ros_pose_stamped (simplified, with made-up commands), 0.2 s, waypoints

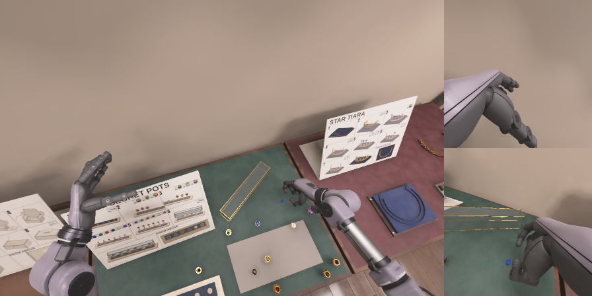R 374 -352 53, -1 40 -92, 100 2 0, 12, tips 15 28 108, 23 65 110, 5 44 74, -11 40 66, -27 38 59. L 482 169 407, 43 -90 -13, -88 -38 -28, 96, tips 15 12 123, 26 -105 124, 5 -106 125, -16 -106 122, -40 -102 103. Base. Head -17 60. Camera 223 -20 877, 47 -15 -87, -30 -96 0
right_pose: {position: {x: 0.3736, y: -0.3519, z: 0.0525}, orientation: {x: -0.685, y: -0.700, z: -0.142, w: 0.145}}
right_gripper: {position: 0.0115}
right_thumb: {thumb_x: 0.0153, thumb_y: 0.0278, thumb_z: 0.1084}
right_index: {index_x: 0.0225, index_y: 0.0650, index_z: 0.1097}
right_middle: {middle_x: 0.0050, middle_y: 0.0436, middle_z: 0.0740}
right_ring: {ring_x: -0.0113, ring_y: 0.0400, ring_z: 0.0656}
right_little: {little_x: -0.0271, little_y: 0.0379, little_z: 0.0591}
left_pose: {position: {x: 0.4820, y: 0.1692, z: 0.4073}, orientation: {x: 0.571, y: -0.489, z: 0.603, w: 0.268}}
left_gripper: {position: 0.0960}
left_thumb: {thumb_x: 0.0151, thumb_y: 0.0120, thumb_z: 0.1231}
left_index: {index_x: 0.0259, index_y: -0.1054, index_z: 0.1244}
left_middle: {middle_x: 0.0050, middle_y: -0.1062, middle_z: 0.1253}
left_ring: {ring_x: -0.0161, ring_y: -0.1063, ring_z: 0.1217}
left_little: {little_x: -0.0397, little_y: -0.1020, little_z: 0.1032}
base: {forward: 0.0000, left: 0.0000, turn_left: 0.000}
head: {pan: -0.300, tilt: 1.050}

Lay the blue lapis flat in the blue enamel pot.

right_pose: {position: {x: 0.3742, y: -0.3426, z: 0.0258}, orientation: {x: -0.706, y: -0.708, z: -0.013, w: 0.013}}
right_gripper: {position: 0.0120}
right_thumb: {thumb_x: 0.0153, thumb_y: 0.0279, thumb_z: 0.1084}
right_index: {index_x: 0.0227, index_y: 0.0651, index_z: 0.1096}
right_middle: {middle_x: 0.0050, middle_y: 0.0436, middle_z: 0.0738}
right_ring: {ring_x: -0.0114, ring_y: 0.0399, ring_z: 0.0653}
right_little: {little_x: -0.0274, little_y: 0.0376, little_z: 0.0588}
left_pose: {position: {x: 0.4821, y: 0.1689, z: 0.4077}, orientation: {x: 0.572, y: -0.490, z: 0.600, w: 0.270}}
left_thumb: {thumb_x: 0.0150, thumb_y: 0.0119, thumb_z: 0.1231}
base: {forward: -0.0005, left: -0.0002, turn_left: 0.000}
head: {pan: -0.293, tilt: 1.051}
